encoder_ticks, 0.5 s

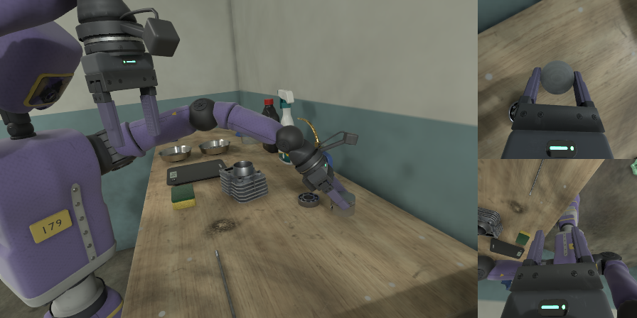R joints 156 -8 -133 48 -18 104 -135, 356 22 287, 0 0 -100, -7 -100 0, 44. L joints -59 138 34 57 117 -30 17, 562 356 55, 64 11 -76, 17 -99 1, 51. Torso joints 298. Camera 634 -180 345, -50 80 -33, 86 50 -10
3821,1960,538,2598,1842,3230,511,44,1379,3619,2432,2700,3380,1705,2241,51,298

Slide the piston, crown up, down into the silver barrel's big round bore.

3680,1974,646,2775,1683,3016,865,32,1813,3463,2212,3059,3256,1630,2311,41,297
